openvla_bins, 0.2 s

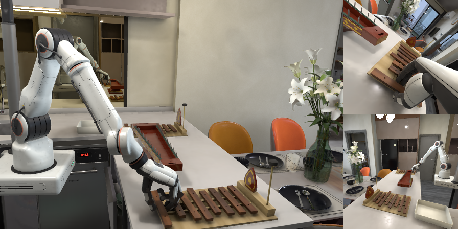R -39 321 1016, -1 97 24, 96 -6 26, 33, tips 22 39 177, 34 94 178, 9 93 178, -14 57 93, -30 55 85. Base. Camera 589, 5 -97 -24

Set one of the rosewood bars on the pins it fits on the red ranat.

128 128 128 128 128 128 63 128 128 128 128 128 128 128 129 128 128 128 128 128 128 128 128 128 128
